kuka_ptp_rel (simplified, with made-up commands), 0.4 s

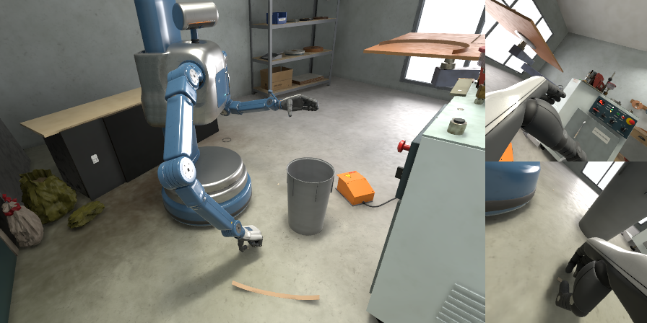R joints 20 59 -88 79 6 9 36, 379 -403 20, -2 1 -100, 60 80 0, 10, tips 24 44 154, 25 89 157, 9 62 106, -14 57 94, -30 55 85. L joints -11 33 -8 127 67 -10 35, 617 152 640, 40 -91 -10, -87 -34 -35, 136, tips 21 15 175, 30 -148 177, 6 -149 178, -18 -150 173, -40 -147 146. Torso joints 9. Camera 634 -1420 1204, -21 83 -51, 97 22 -5

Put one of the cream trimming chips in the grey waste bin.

R: PTP_REL {A1 -1.03, A2 -2.36, A3 0.68, A4 -3.64, A5 -0.05, A6 1.23, A7 -0.61}
R: GRIP(10.8)
